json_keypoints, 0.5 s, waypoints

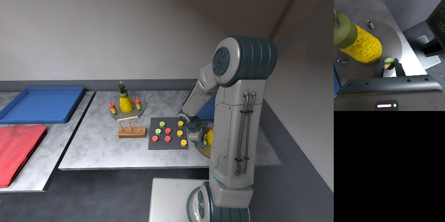R 364 -32 60, -17 -48 -86, -94 34 0, 28. Base. Camera 2 153 715, 67 3 -75, 4 -100 0
{"arm": {"points": [384.4, 25.7, 163.6, 386.6, -39.7, 60.2, 341.6, -23.4, 60.1]}, "base": [0.0, 0.0, 0.000]}

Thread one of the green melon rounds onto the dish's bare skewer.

{"arm": {"points": [384.2, 26.1, 162.6, 383.7, -38.2, 59.2, 344.4, -24.1, 59.0]}}
